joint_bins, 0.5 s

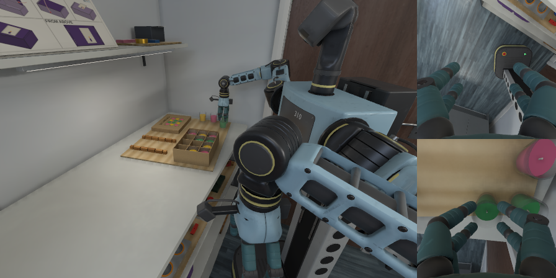R joints 64 121 -81 103 -80 73 -90, 235 -606 84, 0 0 -100, -33 -94 0, 29, tips 19 -22 131, 19 23 131, -19 24 131, -19 -22 131. L joints 122 89 -101 131 -76 105 -47, 331 330 209, 0 0 -100, 0 -100 0, 76, tips 19 46 131, 19 -46 131, -19 -46 131, -19 46 131. Torso joints 703. Base. Camera 423 534 555, -7 -87 -48, -100 8 1

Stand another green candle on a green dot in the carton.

129 132 137 130 130 137 128 14 127 135 126 128 119 125 128 119 125 128 136 125 128 128 128 128 128 128 128 174 128 128 128 128 128 128 128 128 128 128 128 128 128 128 128 128
